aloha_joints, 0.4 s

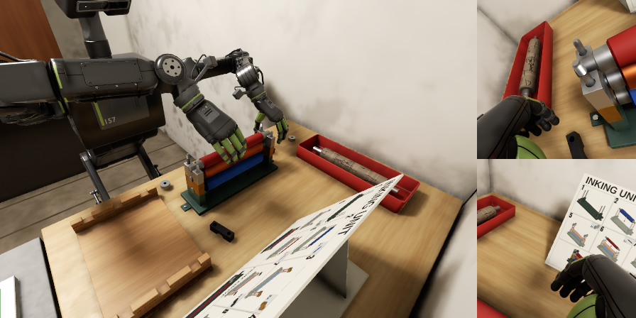R joints 116 9 -98 93 -102 61 -86, 492 129 990, -1 36 -93, 100 8 2, 49, tips 15 15 124, 21 79 126, 4 79 125, -13 79 122, -28 82 109. L joints 129 89 -121 129 63 -78 62, 403 385 883, -1 0 -100, -94 -34 1, 75, tips 15 -2 125, 21 -91 125, 4 -91 126, -13 -92 122, -27 -90 109. Torso joints 284. Base. Camera 867 -193 1321, -59 55 -60, 67 75 3
[2.244, 1.545, -2.107, 2.253, 1.108, -1.355, 1.084, 0.78, 0.015, -0.002, 0.125, 0.021, -0.091, 0.125, 0.004, -0.091, 0.126, -0.013, -0.092, 0.122, -0.027, -0.090, 0.109, 2.019, 0.165, -1.702, 1.619, -1.778, 1.073, -1.504, 0.51, 0.015, 0.015, 0.124, 0.021, 0.079, 0.126, 0.004, 0.079, 0.125, -0.013, 0.079, 0.122, -0.028, 0.082, 0.109, 0.284, 0.000, 0.000, 0.000]

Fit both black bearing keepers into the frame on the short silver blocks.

[2.221, 1.548, -2.119, 2.256, 1.083, -1.332, 1.096, 0.78, 0.015, -0.001, 0.125, 0.021, -0.091, 0.125, 0.004, -0.092, 0.126, -0.013, -0.092, 0.122, -0.027, -0.093, 0.108, 1.958, 0.243, -1.780, 1.505, -1.759, 1.060, -1.814, 0.65, 0.015, 0.008, 0.124, 0.021, 0.085, 0.126, 0.004, 0.086, 0.125, -0.013, 0.086, 0.122, -0.027, 0.087, 0.109, 0.284, 0.000, 0.000, 0.000]
